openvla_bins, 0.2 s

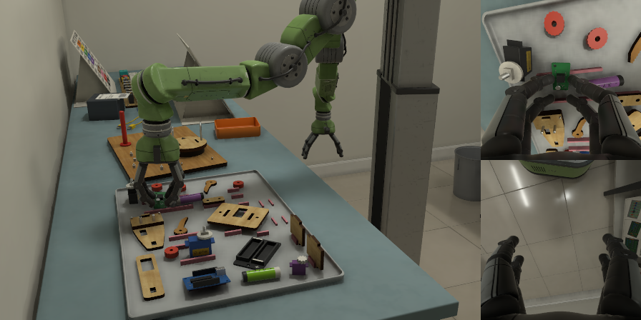R 335 -26 2020, 3 93 36, -100 6 -5, 126, tips 18 -74 147, 18 74 147, -18 74 147, -18 -74 147. L -179 83 1100, -2 93 36, 99 -3 12, 19, tips 18 18 147, 18 -17 147, -18 -18 147, -18 17 147. Base. Camera 1314, -3 -93 -36

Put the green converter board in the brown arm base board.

128 128 128 128 128 128 255 128 128 128 128 128 128 128 128 128 128 128 128 128 129 128 128 128 128 39 128 128 128 128 128 128 128 128 128 128 128 128 128 128 128
